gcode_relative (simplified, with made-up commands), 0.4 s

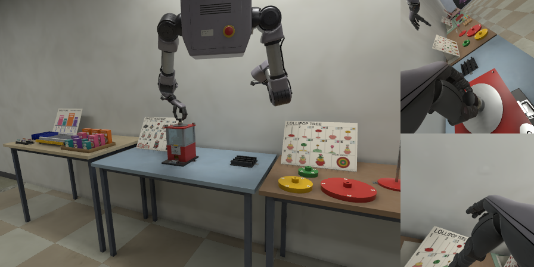R 480 -353 434, 5 -39 -92, 70 -64 31, 96, tips 15 -12 123, 26 105 124, 5 106 125, -16 106 122, -40 102 103. L 522 304 304, 1 1 -100, 22 97 1, 27, tips 16 -25 124, 22 -67 125, 5 -67 125, -12 -42 56, -28 -39 51. Base. Camera -1117 -57 524, 97 13 -20, 13 -99 -4

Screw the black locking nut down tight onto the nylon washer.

T2 G91 G1 X-0.1 Y1.0 Z0.0 A-0.2 B0.2 C-25.6 S12.3
